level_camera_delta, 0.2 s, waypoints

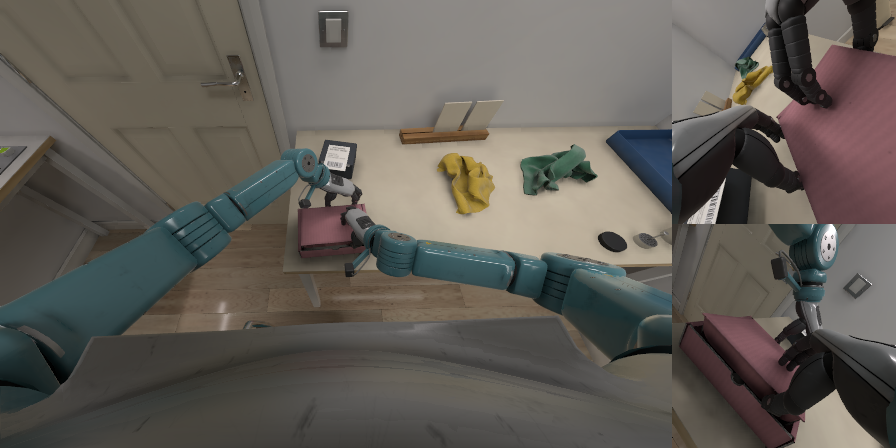R 38 554 295, -15 97 20, -30 -24 92, 52, tips 16 13 125, 21 80 126, 3 82 125. L 15 584 412, -1 100 8, -99 0 -16, 66, tips 14 -10 126, 20 -88 126, 4 -92 126. Base. Camera 626, 0 86 50, 100 0 0

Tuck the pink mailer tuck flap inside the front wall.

R500505494493500499486t499508499i499500500m501496501 L500501499500500500507t501505499i501496500m500499500 B500500500
